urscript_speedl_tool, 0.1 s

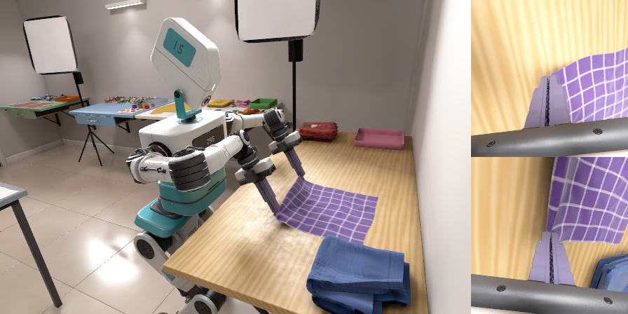R 90 538 838, 42 88 -22, 78 -47 -41, 2. L 228 539 1084, 41 88 -24, 75 -47 -45, 2. Base. Camera 1369, -3 38 92, 100 8 0

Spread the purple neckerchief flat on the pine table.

speedl(in_tool([0.004, -0.093, 0.015, 0.17, 0.01, 0.00]), a=5) # right
rq_move(255) # right
speedl(in_tool([-0.002, -0.096, 0.019, 0.18, -0.03, -0.02]), a=5) # left
rq_move(247) # left
set_base([0.000, 0.000, 0.00])
